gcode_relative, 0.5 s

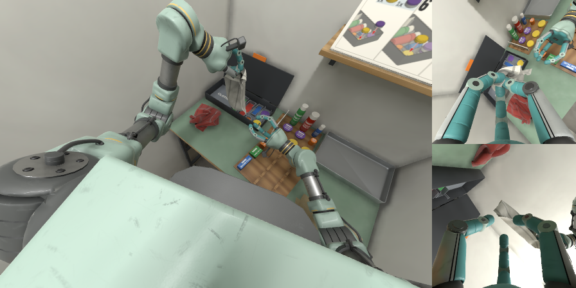R 537 17 988, 43 90 1, -41 19 89, 38, tips 0 -28 146, 23 13 145, -24 14 145. L 555 136 1205, 56 -48 -67, -76 -62 -19, 0, tips 0 2 145, 11 1 146, -2 -10 143. Base. Head 22 60. Camera 88 25 1526, 46 19 -87, 38 -93 0

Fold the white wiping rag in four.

T1 G91 G1 X0.7 Y17.8 Z2.0 A13.8 B3.2 C-9.2 S41.6
T1 M100 (thumb) 0.0 0.8 0.2
T1 M100 (index) -0.3 -0.2 -0.1
T1 M100 (middle) 1.4 -0.2 0.0
T2 G91 G1 X-0.1 Y0.4 Z0.0 A0.0 B0.0 C0.0 S31.1
